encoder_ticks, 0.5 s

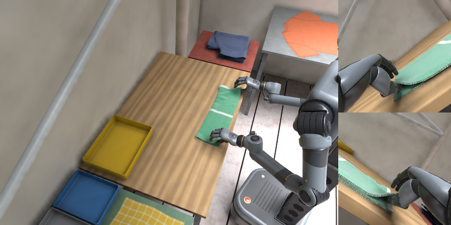R joints -16 15 -12 92 -36 17 46, 540 -210 42, 70 26 -67, 63 23 74, 23, tips 17 27 123, 25 67 125, 6 67 124, -14 67 121. L joints -32 23 -27 110 -81 -36 99, 429 215 37, 57 14 -81, -79 -18 -59, 25, tips 17 -26 123, 25 -68 124, 6 -68 124, -14 -67 121. Torso joints 711. Base. Camera 77 1040 1234, 42 -51 -75, -77 -64 0
1862,2224,1916,3091,1641,2246,2570,23,17,27,123,25,67,125,6,67,124,-14,67,121,1680,2314,1736,3298,1127,1641,3172,25,17,-26,123,25,-68,124,6,-68,124,-14,-67,121,711,0,0,2048

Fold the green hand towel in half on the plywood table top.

1840,2227,1919,3108,1642,2252,2569,23,17,26,124,26,67,125,6,67,124,-15,67,121,1663,2320,1730,3309,1110,1635,3186,25,17,-26,123,26,-68,124,6,-68,124,-14,-67,121,711,0,0,2048
